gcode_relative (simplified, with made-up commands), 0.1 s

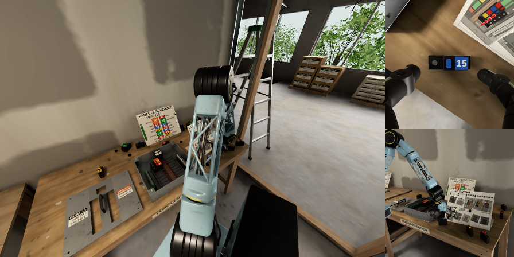R 246 -551 84, 36 0 -93, 24 -97 9, 86, tips 0 -56 176, 30 125 157, 0 53 178, -30 125 157. Base. Camera -13 129 835, 44 -70 -56, -84 -53 0

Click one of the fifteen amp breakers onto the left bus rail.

G91 G1 X4.0 Y0.5 Z-9.8
